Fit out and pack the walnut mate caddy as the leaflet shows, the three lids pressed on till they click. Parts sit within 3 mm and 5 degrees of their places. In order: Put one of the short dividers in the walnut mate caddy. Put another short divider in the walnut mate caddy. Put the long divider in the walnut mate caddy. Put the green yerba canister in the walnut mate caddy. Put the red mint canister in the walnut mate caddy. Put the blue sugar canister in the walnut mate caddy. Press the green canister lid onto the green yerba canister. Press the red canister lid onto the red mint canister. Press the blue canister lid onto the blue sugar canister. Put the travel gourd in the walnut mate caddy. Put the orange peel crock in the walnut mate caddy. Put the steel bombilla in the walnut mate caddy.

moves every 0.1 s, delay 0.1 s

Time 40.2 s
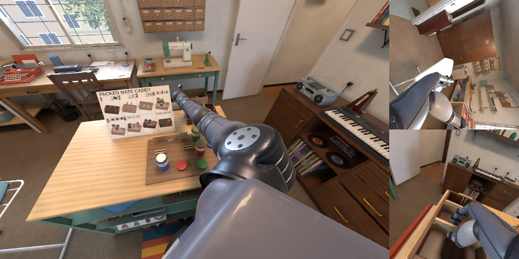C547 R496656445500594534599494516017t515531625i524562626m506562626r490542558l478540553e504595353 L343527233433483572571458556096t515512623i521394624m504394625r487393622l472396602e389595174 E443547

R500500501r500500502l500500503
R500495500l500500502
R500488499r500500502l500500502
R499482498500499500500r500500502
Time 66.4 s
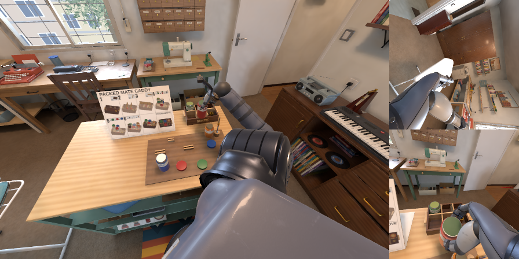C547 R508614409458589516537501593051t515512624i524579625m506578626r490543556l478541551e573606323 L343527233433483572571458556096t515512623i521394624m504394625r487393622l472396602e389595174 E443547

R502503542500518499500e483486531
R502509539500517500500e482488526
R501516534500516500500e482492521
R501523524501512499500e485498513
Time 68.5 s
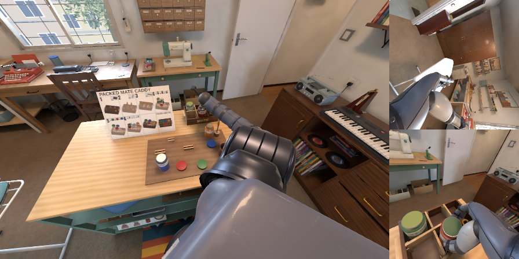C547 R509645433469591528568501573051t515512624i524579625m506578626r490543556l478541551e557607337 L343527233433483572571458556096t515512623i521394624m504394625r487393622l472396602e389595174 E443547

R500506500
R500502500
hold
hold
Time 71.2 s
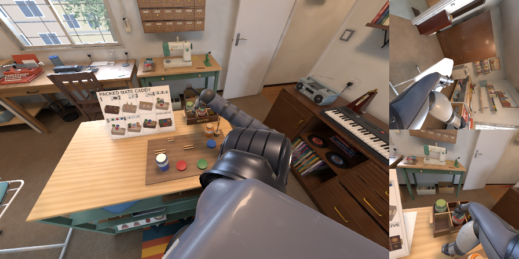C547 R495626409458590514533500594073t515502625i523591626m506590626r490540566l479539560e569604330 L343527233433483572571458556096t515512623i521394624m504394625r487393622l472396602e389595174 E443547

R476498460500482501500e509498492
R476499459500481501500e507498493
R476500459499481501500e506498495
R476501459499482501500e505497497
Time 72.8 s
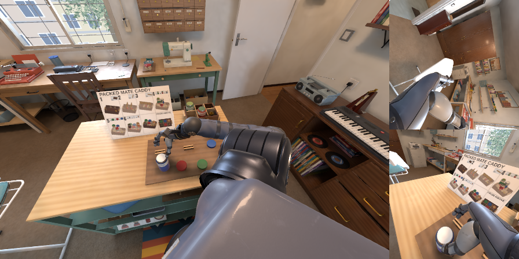C547 R455633339465588467431500572073t515502625i523591626m506590626r490540566l479539560e570601332 L343527233433483572571458556096t515512623i521394624m504394625r487393622l472396602e389595174 E443547

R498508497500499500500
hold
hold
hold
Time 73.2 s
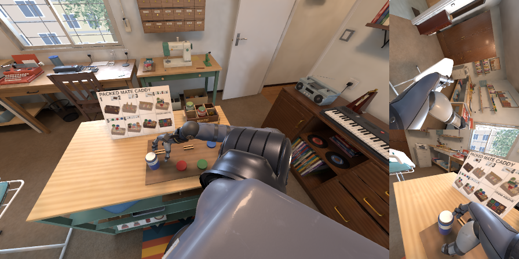C547 R454636337466588465428500570073t515502625i523591626m506590626r490540566l479539560e569603332 L343527233433483572571458556096t515512623i521394624m504394625r487393622l472396602e389595174 E443547

R498500500500502500500
R496499501500505500500
R492499501500509500500
R487500501500513500500
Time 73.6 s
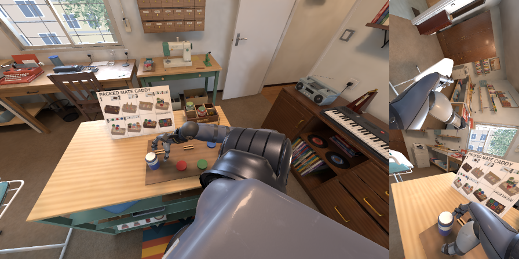C547 R453636338465588467431500572073t515502625i523591626m506590626r490540566l479539560e567605331 L343527233433483572571458556096t515512623i521394624m504394625r487393622l472396602e389595174 E443547

R483500502500516501500
R481501502500518501500
R483502501500517500500
R485502501500515500500
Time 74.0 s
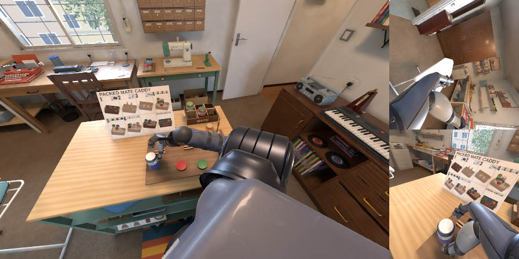C547 R446635339457587475450500586073t515502625i523591626m506590626r490540566l479539560e557617324 L343527233433483572571458556096t515512623i521394624m504394625r487393622l472396602e389595174 E443547

R490503501500511500500
R494503500500507500500
hold
R500501500500501500500
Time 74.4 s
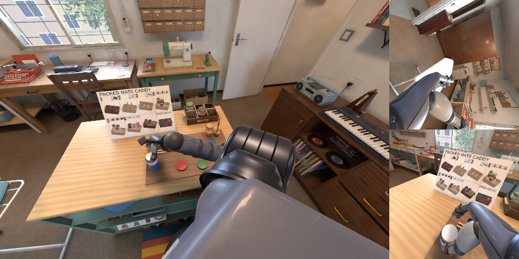C547 R441636339454587483465500594073t515502625i523591626m506590626r490540566l479539560e548625319 L343527233433483572571458556096t515512623i521394624m504394625r487393622l472396602e389595174 E443547

hold
R500501500
R500503500
R500508500
R500515499
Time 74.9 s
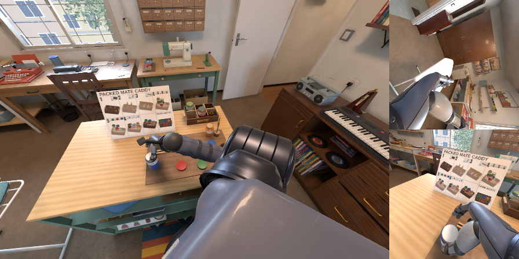C547 R441636339453587483466500594073t515502625i523591626m506590626r490540566l479539560e548625319 L343527233433483572571458556096t515512623i521394624m504394625r487393622l472396602e389595174 E443547

R500521499
R500524500t500503500i500496500m500496500e506500495
R500520500t500511500i500489500m500488500
R500513500i500489500
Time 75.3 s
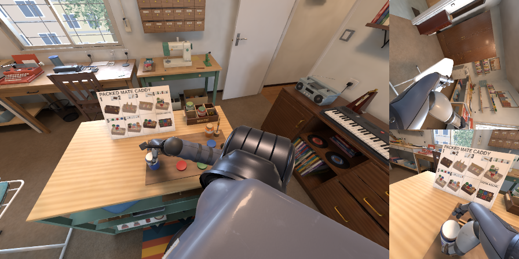C547 R441644339454587483466500594072t515503625i523590626m506590626r490540566l479539560e550626316 L343527233433483572571458556096t515512623i521394624m504394625r487393622l472396602e389595174 E443547

Rt500511500i500491500m500495500
R500502500t500498500m500496500
Rt500511499i500495499m500493498r500500499l500501499
Rt501525496i499488498m500486496r500500497l501500497
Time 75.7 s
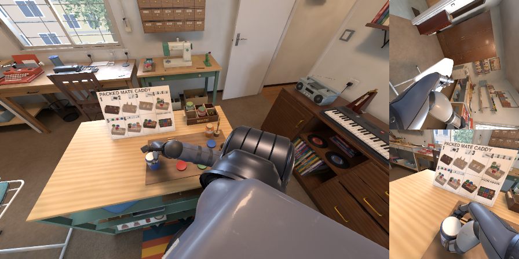C547 R441647339453587483466500594054t515511625i523580626m506580626r490540566l479539560e550626315 L343527233433483572571458556096t515512623i521394624m504394625r487393622l472396602e389595174 E443547

Rt503538491i499483497m500482494
R500501500t502536491m500484495r500500497l501501497
R500500500t502533492m500483495r500500497l501500497
R500495500t501529494i498485498m500484496
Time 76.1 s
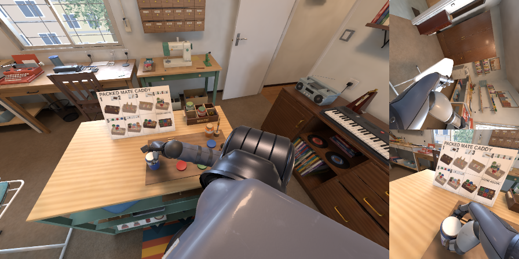C547 R441647339454587483466500594050t516513624i524579625m506578625r490540562l479539556e550626315 L343527233433483572571458556096t515512623i521394624m504394625r487393622l472396602e389595174 E443547

R501488502t501524496i498487498m500486497r500500497l500500498
R506478509500503500500t501519497i499490499m500489498r500500497l500500498
R511470518500506500500t501515498i499493499m500491498l500500498
R516469527500509500500t501511499i499494500m500493499r500501498l500501498
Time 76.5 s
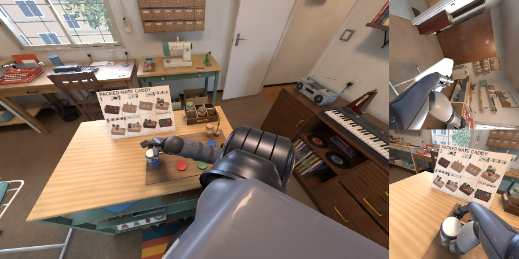C547 R443640342453587484469500595051t515512624i524578625m506578626r490540559l479539554e550625317 L343527233433483572571458556096t515512623i521394624m504394625r487393622l472396602e389595174 E443547

R521472535500511500500t501510500i499495500m500494499e504489517
R523476539500511500500t502512499m500493499l500501499e507488516
R524480540500511500500t502516498i499493499m500492498r499501499l500501499e507489514
R525483541500512500500t502520497i499491498m500490497e506489512
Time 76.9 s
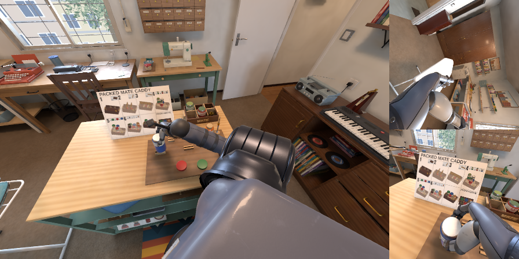C547 R452628358451587492485500599052t515511625i524578626m506578626r491541557l479540552e552621323 L343527233433483572571458556096t515512623i521394624m504394625r487393622l472396602e389595174 E443547

R525485542501512499500t502521497r499501499l500501499e505489511
R524486542501511499500r500502499e504490511
R525488542500511500500t502519498i499491499e503491511
R525488543500512500500e503491511
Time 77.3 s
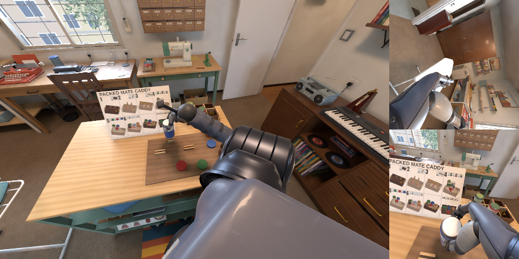C547 R461622374451587500500500600051t515512624i524578625m506578625r490542556l478541551e555617327 L343527233433483572571458556096t515512623i521394624m504394625r487393622l472396602e389595174 E443547

R525490543500512499500t502520497e501490511
R525491543501512499500e500491511
R526492543501512500500e500491511
R526493543500511500500
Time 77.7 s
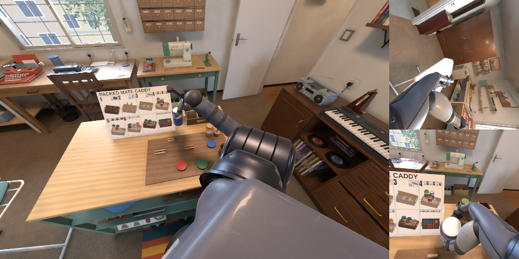C547 R474617396452587509520500598051t516512624i524578625m506578625r490543556l478542551e555613331 L343527233433483572571458556096t515512623i521394624m504394625r487393622l472396602e389595174 E443547

R525494543500511499500t501519498m500491498
R525495544500512499500
R526497544501512500500
R526499543501512500500e496488514
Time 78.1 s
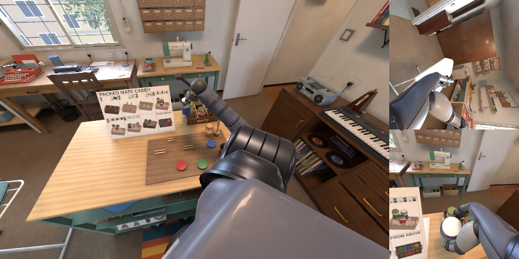C547 R485615416455588517536501593051t516512625i524578625m506578625r490543556l478542551e554609336 L343527233433483572571458556096t515512623i521394624m504394625r487393622l472396602e389595174 E443547

R525500543500513500500e494486516
R525502544500513499500e491487516
R525506543500513499500t501518498i499492499e489488515
R524511541501513499500e487490514
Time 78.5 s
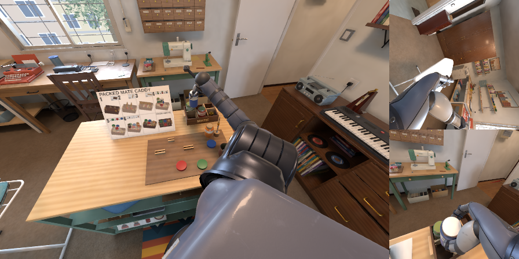C547 R496615436459588524553501585051t516512625i524578625m506578625r490543556l478542551e551604343 L343527233433483572571458556096t515512623i521394624m504394625r487393622l472396602e389595174 E443547

R522516538501512500500e485492512
R516522528501509500500e487496508
R510525517501506499500
R504522507
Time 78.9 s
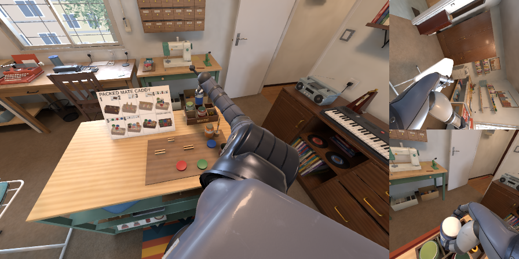C547 R505623450464588530566501576052t516512625i523578625m506578625r490543556l478542551e545601347 L343527233433483572571458556096t515512623i521394624m504394625r487393622l472396602e389595174 E443547

R501515501500501500500
R500508499500501500500
hold
hold
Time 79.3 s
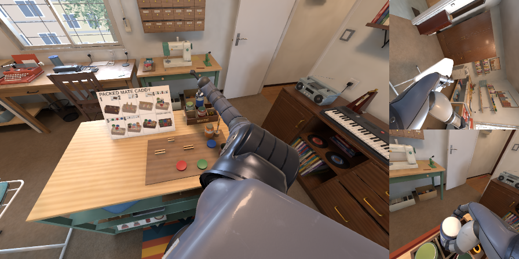C547 R506629452465588531567500574052t516511625i523578625m506578625r490543556l478542551e543603347 L343527233433483572571458556096t515512623i521394624m504394625r487393622l472396602e389595174 E443547

R500500499
hold
R500504499
R500510498
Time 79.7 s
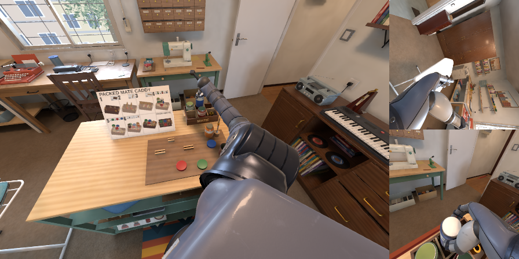C547 R506629452465588532567500574052t516511625i523578625m506578625r490543556l478542551e543603347 L343527233433483572571458556096t515512623i521394624m504394625r487393622l472396602e389595174 E443547

R501518498
R501526499
R500530499
R499529499
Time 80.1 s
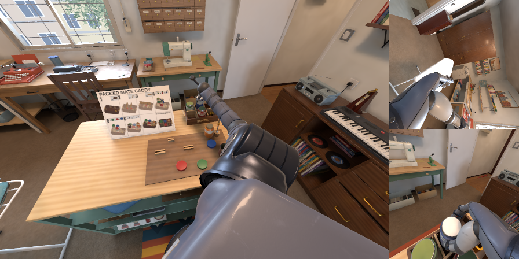C547 R506638451465588531567500574052t516511625i523578625m506578625r490543556l478542551e542605345 L343527233433483572571458556096t515512623i521394624m504394625r487393622l472396602e389595174 E443547

R499523500
R500514500
R501507499
hold
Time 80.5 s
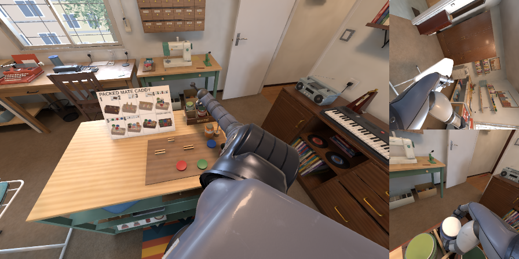C547 R506647451465588531567500574052t516511625i523578625m506578625r490543556l478542551e540608344 L343527233433483572571458556096t515512623i521394624m504394625r487393622l472396602e389595174 E443547

R500501500
R500501500
hold
Rt500509499i500496499m500496499
R500501500t499500500i500499500m500499500
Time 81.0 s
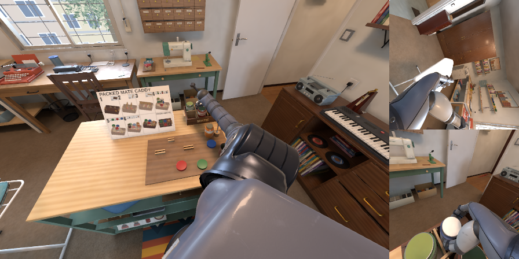C547 R506647451465588532567500574054t516510625i524579625m506578625r490543556l478542551e540608344 L343527233433483572571458556096t515512623i521394624m504394625r487393622l472396602e389595174 E443547

Rt500498500i500502500m500502500
Rt500498500i500503500m500503500
Rt500497500i500504500m500504500
Rt500493500i500508500m500509500r500499502l500499501
Ri500508500m500509500r500497503l501497503
Rt500497500r500498506l501498505
Ri500503500r500499504
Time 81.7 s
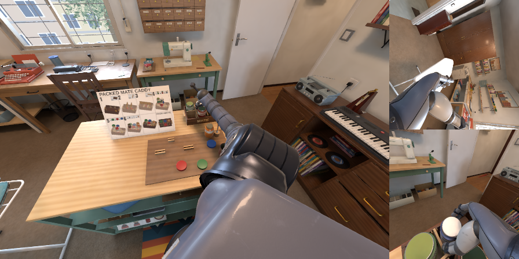C547 R506647451465588532567500574068t516504625i524587625m506587626r490542558l478540552e540608344 L343527233433483572571458556096t515512623i521394624m504394625r487393622l472396602e389595174 E443547

Rr500500503
R500498500r500500502l500501503
R500491499r500500502l500500504
R500484498r500500502e509494502
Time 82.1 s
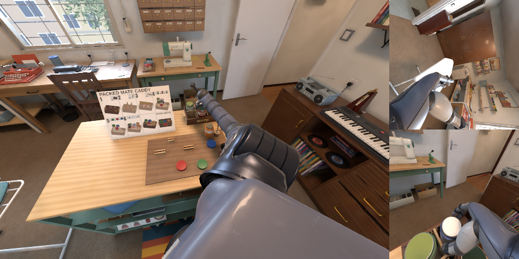C547 R506647451465588531567500574071t516504625i524590625m506590625r490540562l479539556e540608344 L343527233433483572571458556096t515512623i521394624m504394625r487393622l472396602e389595174 E443547

R500480496500499500500r500500502
R500481489500495500500m500501500r500500502
R500484480499489499500r500500502
R501488472498484498500t499500500
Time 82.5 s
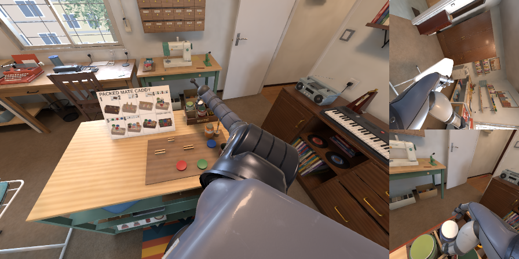C547 R506639449464588531565500576071t516504625i524590625m506590625r490540565l479539560e545606344 L343527233433483572571458556096t515512623i521394624m504394625r487393622l472396602e389595174 E443547

R501490465498482497500
R500493461498482497500
R500496459498482497500
R500498457499481498500
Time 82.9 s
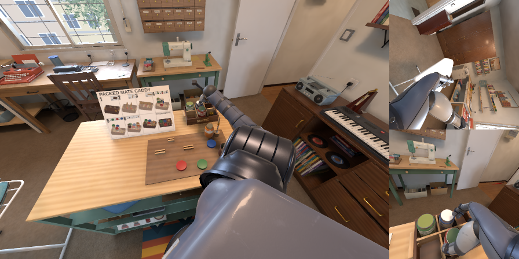C547 R506634434462590519544500590071t515504625i524590625m506590625r490540566l479539560e559606336 L343527233433483572571458556096t515512623i521394624m504394625r487393622l472396602e389595174 E443547

R500500456499481497500
R500501455499481497500e527496476
R500502455499481497500
R500502455499482497500
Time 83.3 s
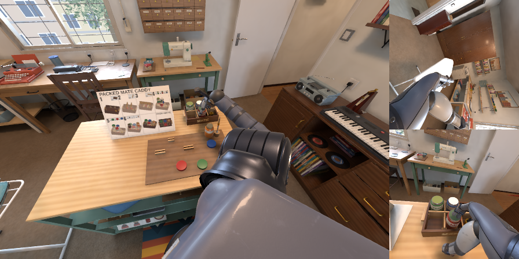C547 R506633417462592509521499598071t515504625i524590625m506590625r490540566l479539560e571606325 L343527233433483572571458556096t515512623i521394624m504394625r487393622l472396602e389595174 E443547

R500504455499482497500
R500505455499481497500
R500506454500481497500
R500507454500482497500
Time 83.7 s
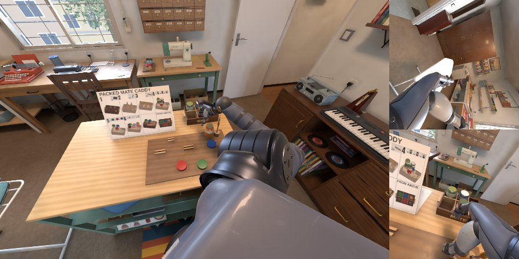C547 R506634396466594498493500600071t515504625i524590625m506590625r490540566l479539560e580605314 L343527233433483572571458556096t515512623i521394624m504394625r487393622l472396602e389595174 E443547

R499508455500482497500e519488476
R499509455501481498500
R499510455501481498500e511495473
R500512456501482497500e505504470
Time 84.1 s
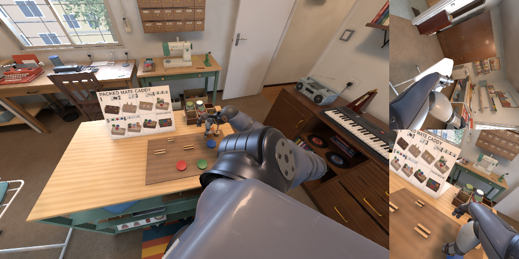C547 R506637373473596490462499593071t515504625i524590625m506590625r490540566l479539560e588601302 L343527233433483572571458556096t515512623i521394624m504394625r487393622l472396602e389595174 E443547

R500514457501482497500e500509468
R499516458501482498500e500505470
R499519459501482498500e499504470
R499523463501482498500e500501475
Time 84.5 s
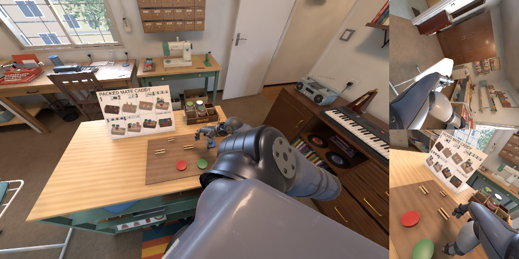C547 R506642354480597485438499579071t515504625i524590625m506590625r490540566l479539560e589603288 L343527233433483572571458556096t515512623i521394624m504394625r487393622l472396602e389595174 E443547

R500527470502484498500e501498482
R500526479501489498500e496504484
R500521490500495499500e491510486
R500513497e494507492
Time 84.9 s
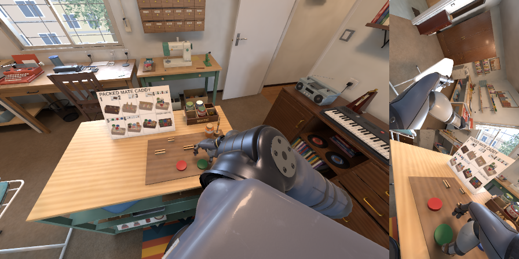C547 R506653340487598484422500563071t515504625i524590625m506590625r490540566l479539560e588605278 L343527233433483572571458556096t515512623i521394624m504394625r487393622l472396602e389595174 E443547

R500507499
hold
hold
hold
